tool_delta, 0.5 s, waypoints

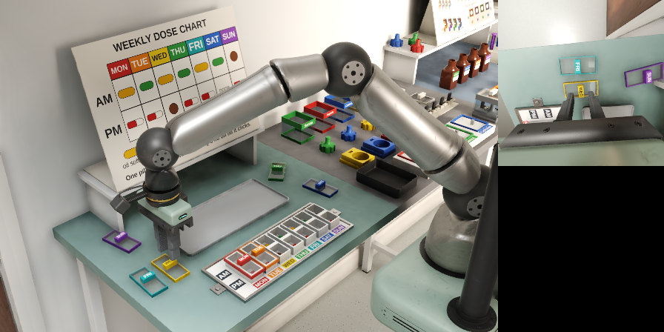R -163 714 892, 0 100 0, -70 0 72, 26. Base. Camera 1616, 0 51 86, 100 1 0

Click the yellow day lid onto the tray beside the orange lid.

R501501529500500500500
